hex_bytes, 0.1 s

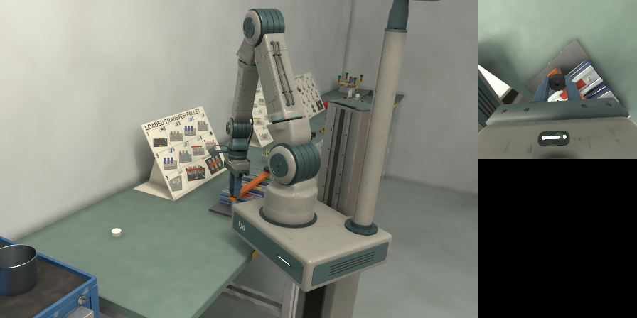R 25 598 1380, 0 100 -1, -41 0 91, 31. Base. Camera 691, 2 33 94, 100 -7 0

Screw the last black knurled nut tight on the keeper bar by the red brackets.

8018038007FD800A99CE7800800800
